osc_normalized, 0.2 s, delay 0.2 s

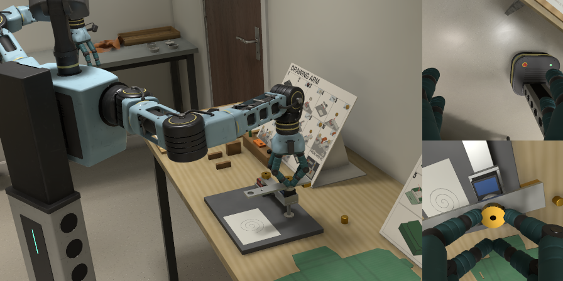R 264 -578 135, -7 -5 -100, 68 -74 -1, 20, tips 19 -17 131, 19 19 131, -19 7 127, -19 -6 127. L 406 427 290, 0 0 -100, 0 -100 0, 112, tips 19 66 131, 19 -66 131, -19 -66 131, -19 66 131. Base. Camera -816 -1293 830, 68 61 -40, 64 -76 -8

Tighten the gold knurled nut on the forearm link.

[0.001, 0.050, -0.001, 0.001, 0.002, -0.673, 0.93, 0.000, 0.000, 0.000, 0.000, 0.000, 0.000, 0.000, 0.000, 0.000, 0.000, 0.000, 0.000, 0.000, 0.000, 0.000, 0.000, 0.000, 0.000, -1.00, 0.000, 0.000, 0.000, 0.000, 0.000, 0.000, 0.000, 0.000, 0.000, 0.000, 0.000, 0.000, 0.000, 0.000, 0.000]
